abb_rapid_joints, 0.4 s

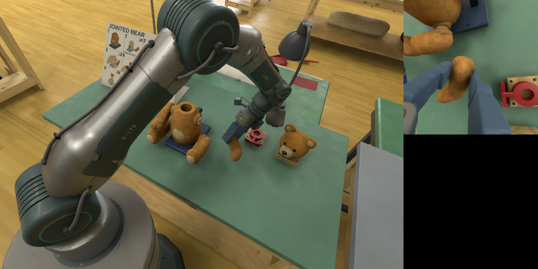R joints 45 45 88 12 63 84, 456 -356 938, -5 32 -95, 69 -68 -27, 38. Torso joints 214. Base. Camera -94 -281 1551, 65 6 -75, 17 -98 6
MoveAbsJ [44.9,44.8,88.1,12.4,63.2,84.1], vmax, fine, tool0;
g_MoveTo 38.3;
Set_torso [214.4];
Set_base [0.0,0.0,0.0];

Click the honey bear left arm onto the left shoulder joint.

MoveAbsJ [53.2,48.8,87.8,31.7,87.9,82.8], vmax, fine, tool0;
g_MoveTo 28.9;
